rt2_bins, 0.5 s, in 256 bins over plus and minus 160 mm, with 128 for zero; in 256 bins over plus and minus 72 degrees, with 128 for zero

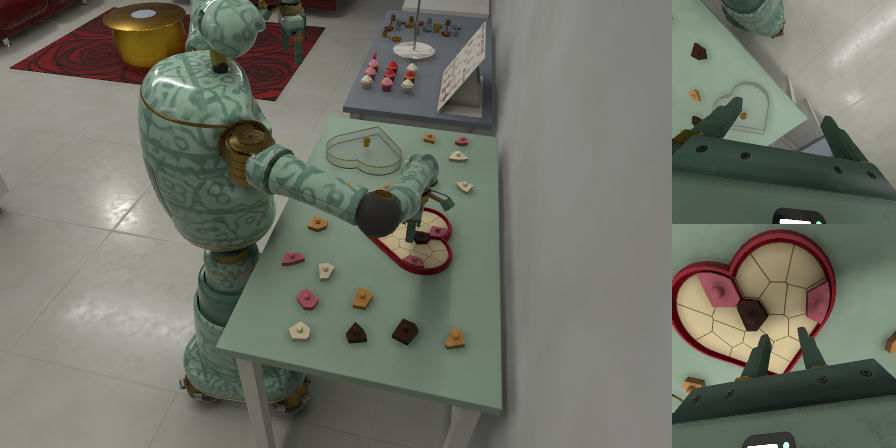R 453 -311 935, 0 0 -100, -60 -80 0, 38. L 334 300 1219, 0 0 -100, 0 100 0, 110. Base. Camera -114 -1129 1842, 29 68 -67, 92 -38 1

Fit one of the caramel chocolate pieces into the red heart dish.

0 153 228 128 127 129 171 167 128 128 128 128 128 128 0 128 128 128
